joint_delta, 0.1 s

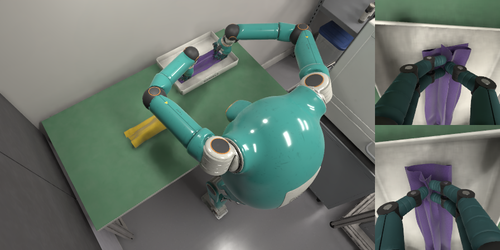R joints 74 57 -67 95 69 -75 -125, 549 -220 34, 27 -1 -96, -96 1 -27, 1, tips 0 -23 144, 12 -5 144, -12 -5 144. L joints 89 30 -80 81 -108 75 72, 546 15 32, 26 -1 -96, 96 0 26, 0, tips 0 21 144, 12 6 144, -12 7 144. Torso joints 480. Base. Camera -165 515 1201, 36 -27 -89, -57 -82 2

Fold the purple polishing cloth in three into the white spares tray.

R497502499507495502506499t500506498i500498499m500498499 L498501499502500500501501t500497499i500503499m500502499 B500500500
